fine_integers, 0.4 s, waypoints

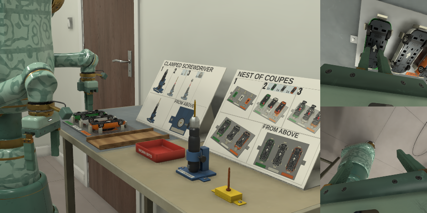R 309 -279 66, -1 0 -100, 0 -100 0, 110. L 123 396 66, 0 0 -100, 73 -69 0, 20. Base. Camera 875 -1180 406, -26 95 -19, 96 26 0
30866,-27853,6644,-31390,4,139,11000,12311,39595,6554,-28833,-12398,36,1960,0,0,0

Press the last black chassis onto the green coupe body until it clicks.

30860,-27848,6644,-31389,3,144,11000,12307,39610,5775,-28825,-12408,54,1969,3,-3,0
